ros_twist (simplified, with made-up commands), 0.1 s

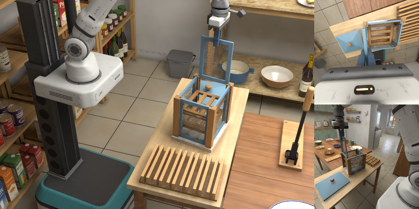R 635 132 393, 0 0 -100, -8 -100 0, 8. Camera 1003 -1265 1122, -33 74 -59, 91 41 0

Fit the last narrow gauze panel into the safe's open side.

twist: {linear: {x: 0.000, y: -0.001, z: -0.041}, angular: {x: 0.00, y: 0.00, z: 0.00}}
gripper: {position: 0.000}
